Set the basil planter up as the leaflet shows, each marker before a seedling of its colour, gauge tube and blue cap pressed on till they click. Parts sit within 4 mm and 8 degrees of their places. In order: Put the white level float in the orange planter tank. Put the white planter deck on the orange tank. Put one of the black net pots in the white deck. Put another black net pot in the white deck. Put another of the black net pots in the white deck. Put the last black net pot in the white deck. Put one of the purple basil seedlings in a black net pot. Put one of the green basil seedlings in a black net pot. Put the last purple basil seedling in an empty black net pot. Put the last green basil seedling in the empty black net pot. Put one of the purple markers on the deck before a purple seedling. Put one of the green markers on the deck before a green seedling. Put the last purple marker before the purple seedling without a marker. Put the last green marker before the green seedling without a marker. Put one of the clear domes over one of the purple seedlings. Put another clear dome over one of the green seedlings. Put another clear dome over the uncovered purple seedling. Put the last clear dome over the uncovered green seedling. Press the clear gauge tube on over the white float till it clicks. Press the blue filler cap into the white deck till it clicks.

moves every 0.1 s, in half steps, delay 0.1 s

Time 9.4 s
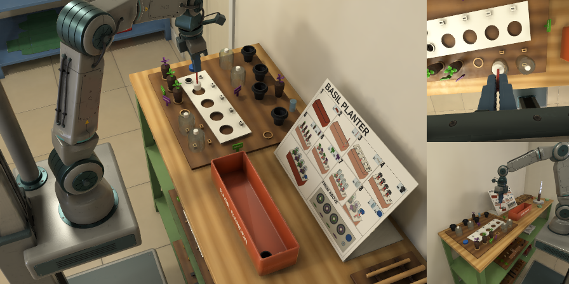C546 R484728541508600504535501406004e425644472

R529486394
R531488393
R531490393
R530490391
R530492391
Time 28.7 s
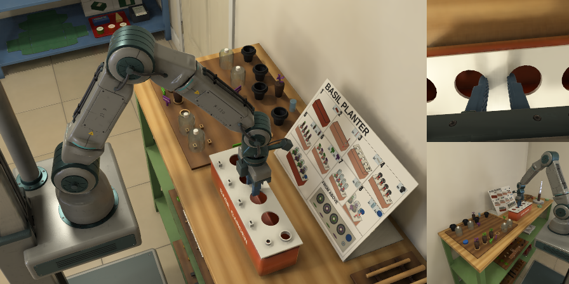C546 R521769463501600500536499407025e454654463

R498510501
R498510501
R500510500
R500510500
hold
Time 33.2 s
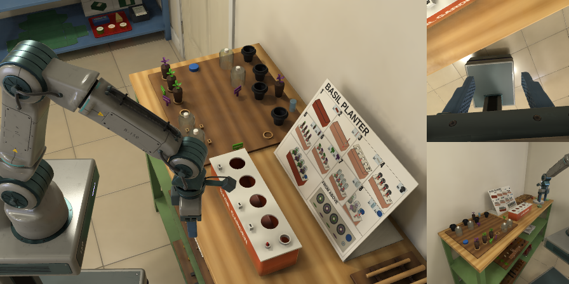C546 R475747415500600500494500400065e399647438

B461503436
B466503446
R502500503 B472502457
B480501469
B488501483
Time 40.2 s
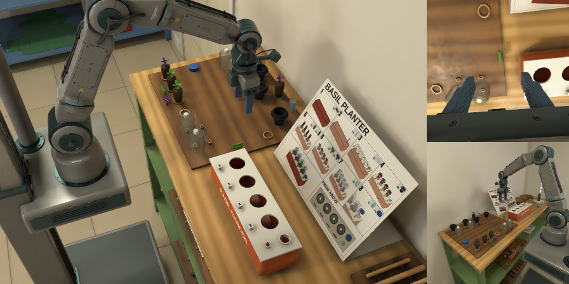C546 R520741523500600500535500406065e439653505

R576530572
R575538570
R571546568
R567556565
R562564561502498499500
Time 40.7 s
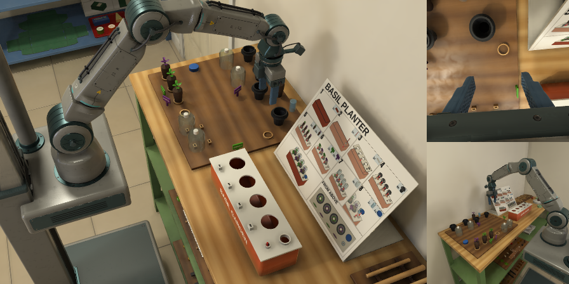C546 R539751541500600499535499406065e459669516

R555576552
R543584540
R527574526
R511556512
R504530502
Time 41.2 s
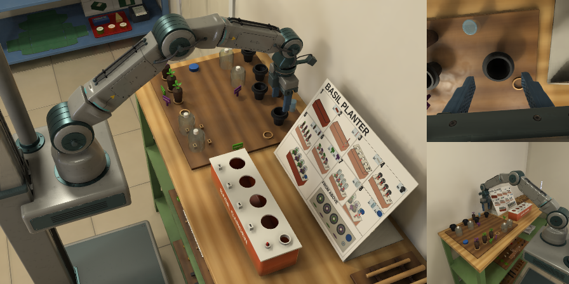C546 R549770550500600500536500407065e470685522

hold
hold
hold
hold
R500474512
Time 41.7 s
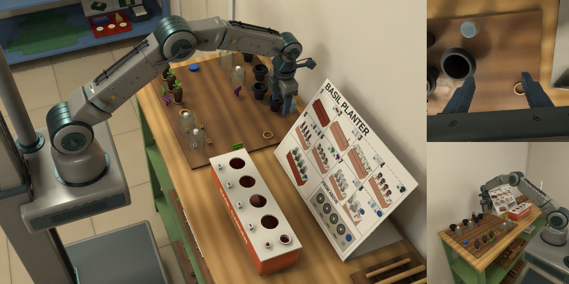C546 R549771550500600500536500407065e471685522

R496452530
R492462562
R490496584
R492528571
R495542540
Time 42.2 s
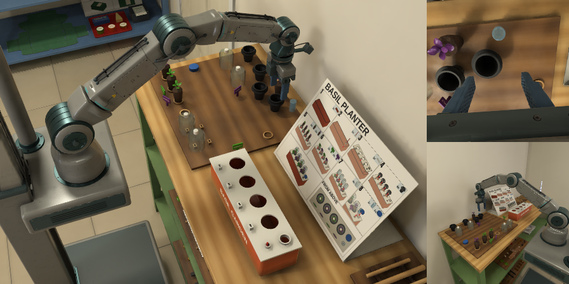C546 R547767565500600500536500407065e470688529

R498530513
R501512502
hold
hold
hold
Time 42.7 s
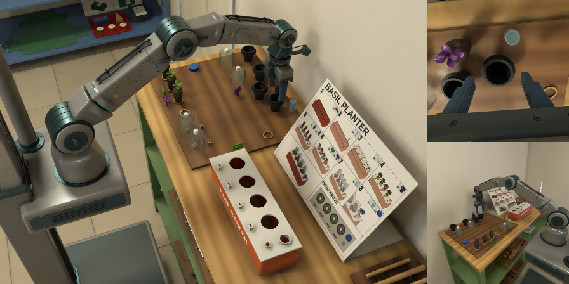C546 R547771567500600500536500407065e471690530

R500518500
R500534500
R500538500
R500526500
R499514498
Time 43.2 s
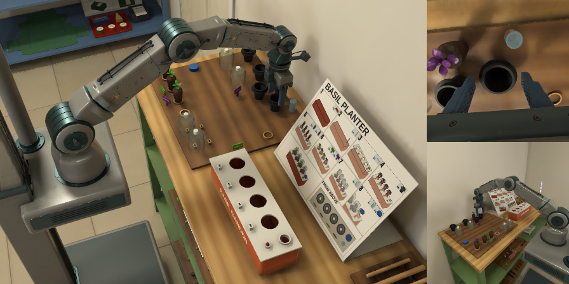C546 R547777567500600500536500407065e472693531

hold
hold
R500500500500500500478
hold
hold
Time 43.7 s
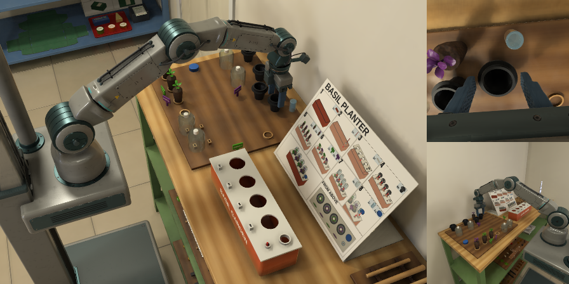C546 R547778567500600500536500407046e472693531

hold
R500496500
R501474497500500500495
R500446488
R495424464
R492418438
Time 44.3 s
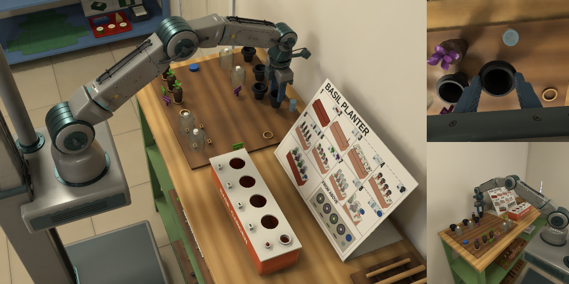C546 R547769564500600500536500407046e470688528

R490426414
R489440400
R488452394
R487460392
R486466391
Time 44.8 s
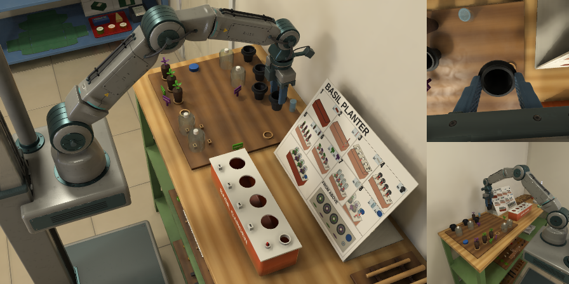C546 R544754538500600500536500407046e462672514

R487470388
R486474386
R486478386
R486482386
R488486385
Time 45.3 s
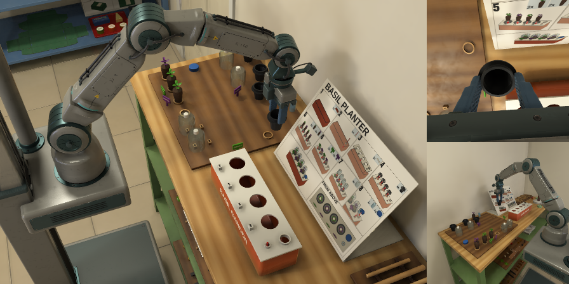C546 R540747508500600500536500407046e456663501

R488488385
R488490385
R485494384
R485496384
R487500383
